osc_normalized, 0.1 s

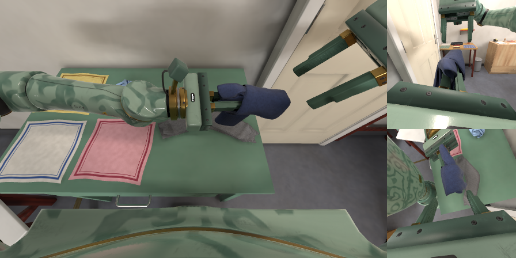R 354 -205 1117, 3 56 -83, 100 -5 0, 70. L 363 -102 1061, 9 -99 -5, -96 -7 -28, 6. Base. Head 0 60. Camera 155 0 1302, 50 0 -87, 0 -100 0

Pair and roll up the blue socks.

[0.000, 0.000, 0.000, 0.000, 0.000, 0.000, -0.27, -0.004, -0.002, 0.000, 0.012, -0.087, 0.000, 1.00, 0.000, 0.000, 0.000, 0.000, 0.000]
